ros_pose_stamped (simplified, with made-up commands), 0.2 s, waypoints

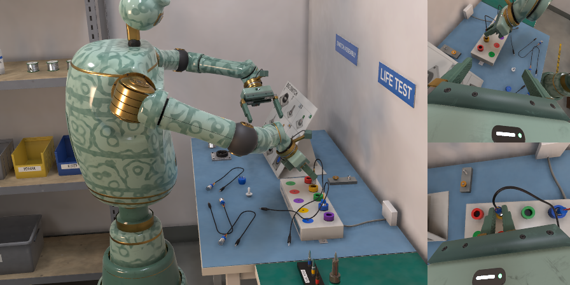R 602 23 105, 64 11 -76, 17 -99 0, 15. L 479 237 249, 20 -75 -63, -97 -26 0, 110. Base. Camera 182 -1699 898, 5 93 -35, 100 -7 -4
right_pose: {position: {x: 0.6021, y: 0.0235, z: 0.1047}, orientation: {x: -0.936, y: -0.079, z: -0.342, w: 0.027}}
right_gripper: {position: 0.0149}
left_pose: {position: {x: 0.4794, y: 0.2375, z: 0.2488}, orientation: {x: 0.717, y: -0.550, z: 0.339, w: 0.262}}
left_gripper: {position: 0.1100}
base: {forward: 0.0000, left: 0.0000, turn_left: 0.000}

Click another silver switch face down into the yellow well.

right_pose: {position: {x: 0.6013, y: 0.0230, z: 0.0993}, orientation: {x: -0.936, y: -0.080, z: -0.342, w: 0.027}}
right_gripper: {position: 0.0000}
